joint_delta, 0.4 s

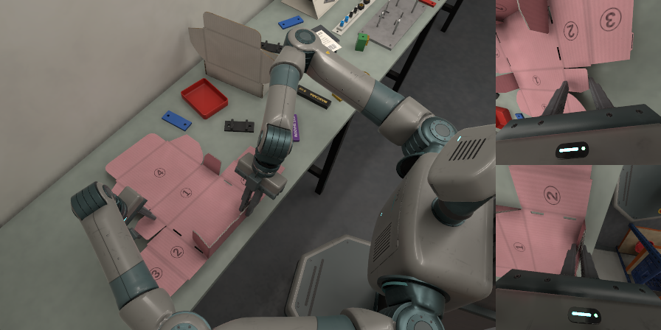R joints 97 27 -87 126 -94 75 -149, 484 17 855, 16 32 -93, -94 33 -5, 12. L joints 99 27 -94 65 110 -89 20, 731 159 865, -8 -23 -97, 31 92 -24, 51. Torso joints 520. Base. Camera 345 426 1825, 16 -49 -86, -94 -33 1

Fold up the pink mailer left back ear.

R517437475438544553481488 L480495533514548521519499 B500500500
